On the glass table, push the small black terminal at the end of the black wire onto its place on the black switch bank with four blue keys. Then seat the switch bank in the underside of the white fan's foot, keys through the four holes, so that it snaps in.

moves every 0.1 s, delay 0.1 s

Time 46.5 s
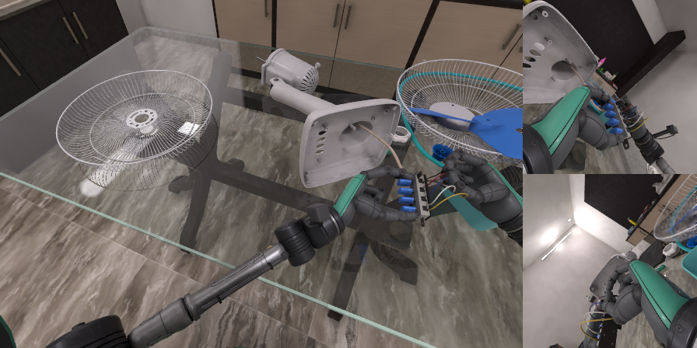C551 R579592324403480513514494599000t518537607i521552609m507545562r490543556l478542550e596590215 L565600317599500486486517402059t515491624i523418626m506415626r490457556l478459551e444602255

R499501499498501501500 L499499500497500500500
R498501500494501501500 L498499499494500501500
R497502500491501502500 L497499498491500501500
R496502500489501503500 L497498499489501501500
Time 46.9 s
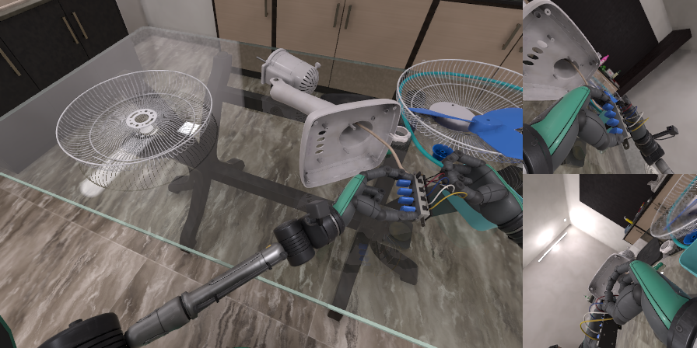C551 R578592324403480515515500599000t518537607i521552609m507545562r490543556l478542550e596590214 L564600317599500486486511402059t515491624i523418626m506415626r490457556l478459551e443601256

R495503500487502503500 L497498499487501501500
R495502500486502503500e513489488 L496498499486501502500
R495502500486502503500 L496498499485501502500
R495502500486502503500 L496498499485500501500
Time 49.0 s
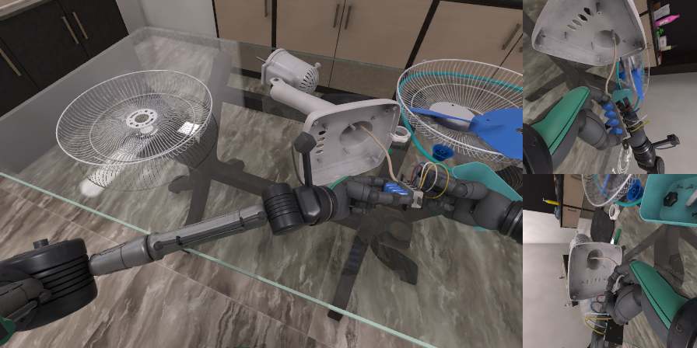C551 R571596324409487540520571568000t518537607i521552609m507545562r490543556l478542550e619564206 L559597317599496484485437424059t515491624i523418626m506415626r490457556l478459551e428589278

R500502494488500500500 L501498494489499500500e500498504
R500501493487499499500 L501497494487499501500
R500501493485499499500 L501498494486499501500
R501502493485500500500 L501498493485499500500
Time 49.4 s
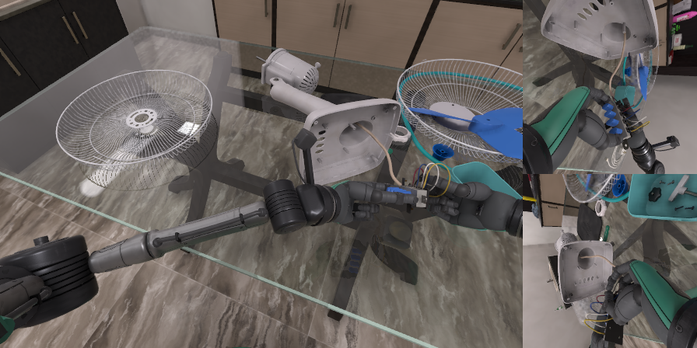C551 R571597322409494542520581555000t518537607i521552609m507545562r490543556l478542550e623554208 L559596315599494487487425435059t515491624i523418626m506415626r490457556l478459551e428588279

R501502492485500500500 L501498493485499500500
R500501492485500499500 L501497493486499500500
R500501493485500499500 L501497494486499500500
R500502493485499499500 L501499494486499501500
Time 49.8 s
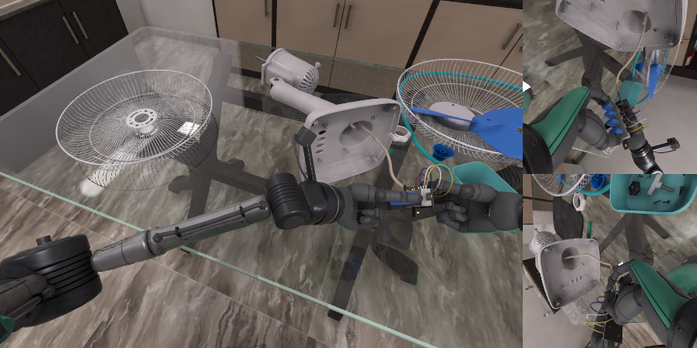C551 R571598319410504542521591535000t518537607i521552609m507545562r490543556l478542550e625547210 L560595312599492490488412453059t515491624i523418626m506415626r490457556l478459551e429588279

R500502492485499499500 L501499495486499501500e503498503
R501502493486500499500 L501498495487499500500e502498503
R500501493487500499500 L501498495488499500500
R500501495490499499500 L500499496490500500500
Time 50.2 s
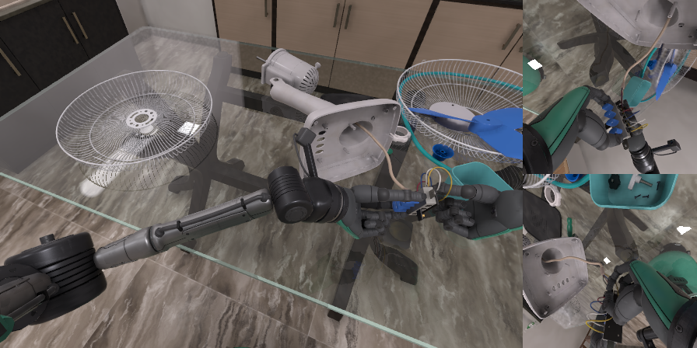C551 R571600316410515540522597514000t518537607i521552609m507545562r490543556l478542550e625547211 L560594309599491493490404473059t515491624i523418626m506415626r490457556l478459551e431588280

R500500496493499500500 L500499498493500500500
R500500498496500500500 L500500499
L501500499499500500500
hold
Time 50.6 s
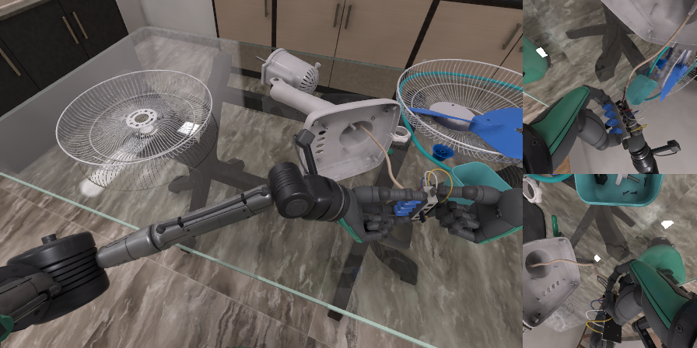C551 R572600314410520538522597502000t518537607i521552609m507545562r490543556l478542550e625547213 L560594308599491495490402483059t515491624i523418626m506415626r490457556l478459551e431588280

L500499500
hold
hold
R499502502500498500500
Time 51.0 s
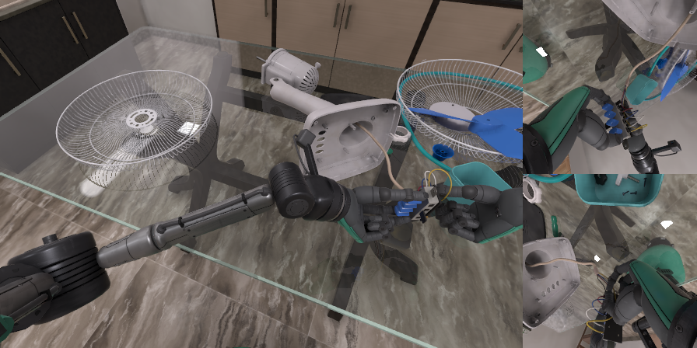C551 R571600314409520538523597502000t518537607i521552609m507545562r490543556l478542550e625547213 L561594308599491495490402484059t515491624i523418626m506415626r490457556l478459551e431588280

R499504503499497500500
R497503503
R496502502500499500500
hold
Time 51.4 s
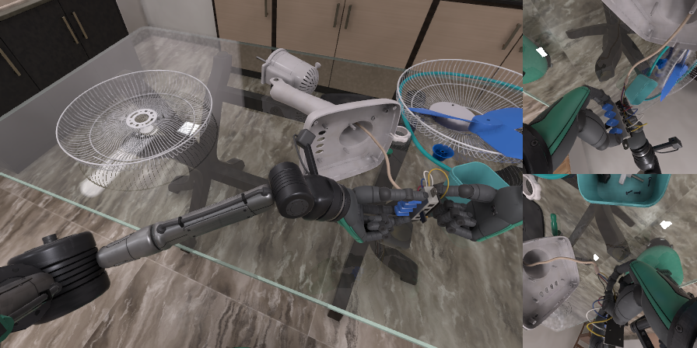C551 R571602315408520535522597502000t518537607i521552609m507545562r490543556l478542550e625550215 L561594308599491495490402484059t515491624i523418626m506415626r490457556l478459551e431588280

hold
hold
R503499501
R507499503
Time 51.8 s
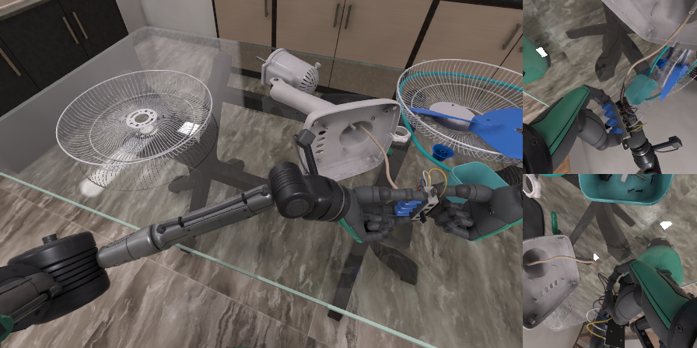C551 R570602315408520534522597503000t518537607i521552609m507545562r490543556l478542550e624550215 L561594308599491495490402484059t515491624i523418626m506415626r490457556l478459551e431588280

R506500506
R504502507
R501502504
hold
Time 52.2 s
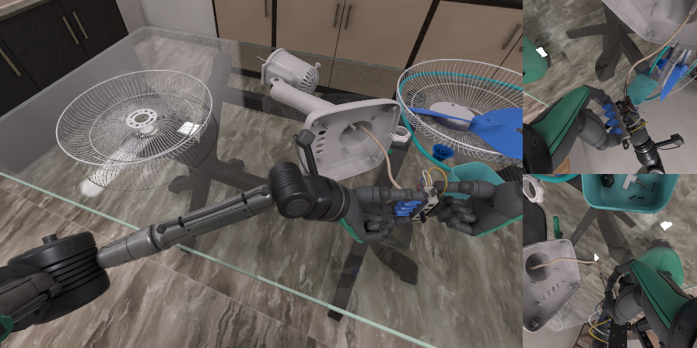C551 R573602317408520534522597503000t518537607i521552609m507545562r490543556l478542550e624552216 L561594308599491495490402484059t515491624i523418626m506415626r490457556l478459551e431588280

hold
hold
R500496500
R499493501
R497492501
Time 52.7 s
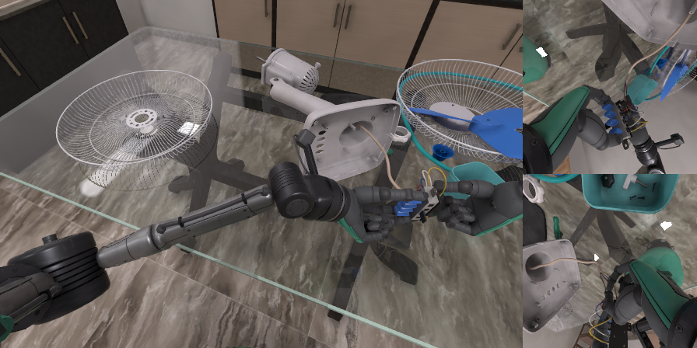C551 R573602317408520534522597503000t518537607i521552609m507545562r490543556l478542550e624552216 L561594308599491495490402484059t515491624i523418626m506415626r490457556l478459551e431588280

R495493500
hold
R499499500501500501500
hold
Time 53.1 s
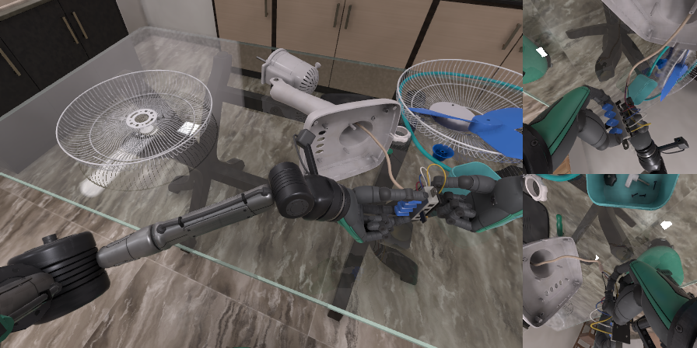C551 R571599318408520534522597503000t518537607i521552609m507545562r490543556l478542550e624551217 L561594308599491495490402484059t515491624i523418626m506415626r490457556l478459551e431588280

hold
R504504502
R507509504499500499500
R506512507
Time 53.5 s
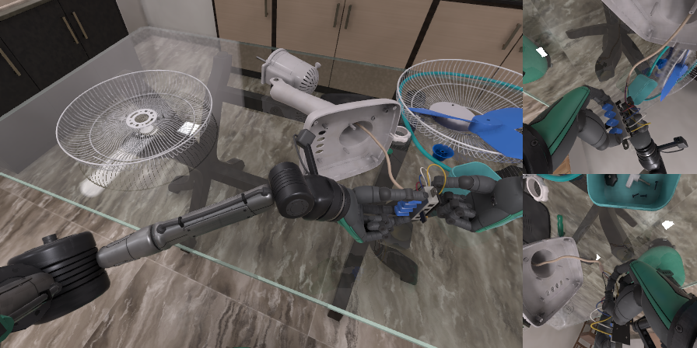C551 R572600318408519535522598503000t518537607i521552609m507545562r490543556l478542550e624552217 L561594308599491495490402484059t515491624i523418626m506415626r490457556l478459551e431588280

R503511509
R501506506
hold
hold
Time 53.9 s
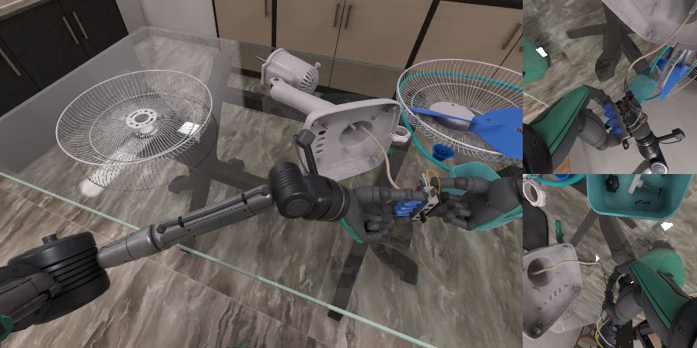C551 R574604321408520534522597503000t518537607i521552609m507545562r490543556l478542550e622556219 L561594308599491495490402484059t515491624i523418626m506415626r490457556l478459551e431588280

hold
hold
R494502501500501500500
R488503501e500500503
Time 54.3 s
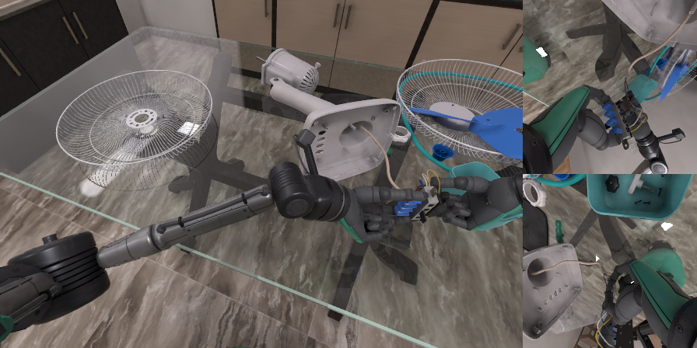C551 R574604321408520534522597503000t518537607i521552609m507545562r490543556l478542550e623556220 L561594308599491495490402484059t515491624i523418626m506415626r490457556l478459551e431589280

R485502500
R487500499
R491500499
hold
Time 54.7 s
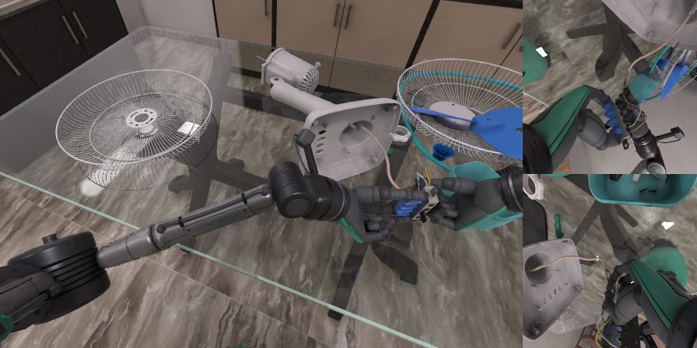C551 R568605321409520535522597503000t518537607i521552609m507545562r490543556l478542550e622556220 L561594308599491495490402484059t515491624i523418626m506415626r490457556l478459551e431588280

hold
hold
hold
hold
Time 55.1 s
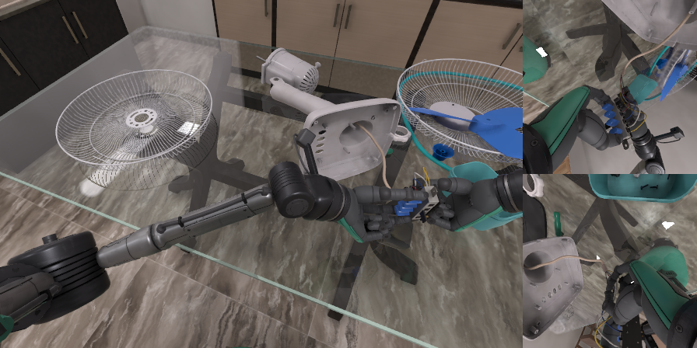C551 R567605321409520535522597503000t518537607i521552609m507545562r490543556l478542550e622556220 L561594308599491495490402484059t515491624i523418626m506415626r490457556l478459551e431588280

R500497495
R500495491501499500500
R499493490
R499493490
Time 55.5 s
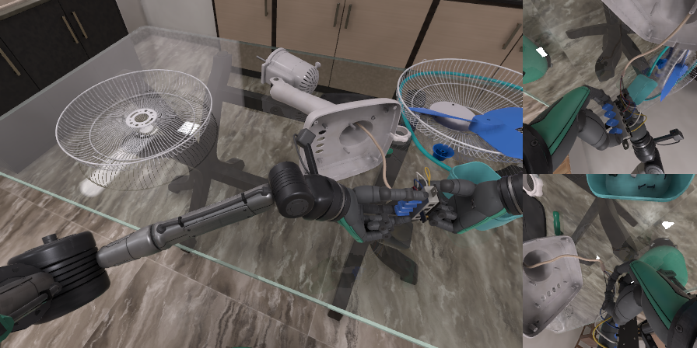C551 R567604319408520535522597503000t518537607i521552609m507545562r490543556l478542550e623554219 L561594308599491495490402484059t515491624i523418626m506415626r490457556l478459551e431588280

R499494490
R500496491
R500497494
hold
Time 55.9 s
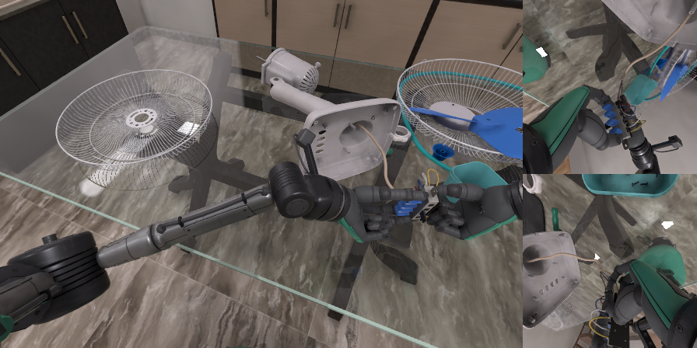C551 R567602315408520535523597504000t518537607i521552609m507545562r490543556l478542550e624550215 L561594308599491495490402484059t515491624i523418626m506415626r490457556l478459551e431588280

hold
R499500500
hold
hold
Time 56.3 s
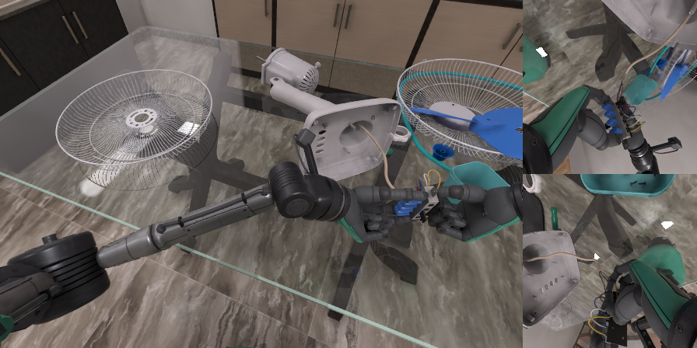C551 R567602315408520535522597504000t518537607i521552609m507545562r490543556l478542550e624550215 L561594308599491495490402484059t515491624i523418626m506415626r490457556l478459551e431588280

hold
R507502506
R513505512
R513507515499500500500
